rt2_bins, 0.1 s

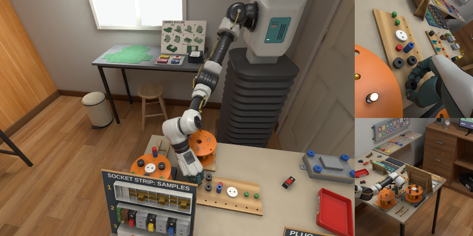R 581 -378 32, 0 0 -100, 81 59 0, 19, tips 15 30 123, 23 65 125, 6 64 125, -10 42 56, -21 41 52. Base. Camera 978 -398 685, -76 -6 -65, -5 100 -4

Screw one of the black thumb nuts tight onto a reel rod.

0 127 128 132 128 128 128 242 128 128 128 128 128 128 128 128 128 128 128 128 128 128 128 128 128 128
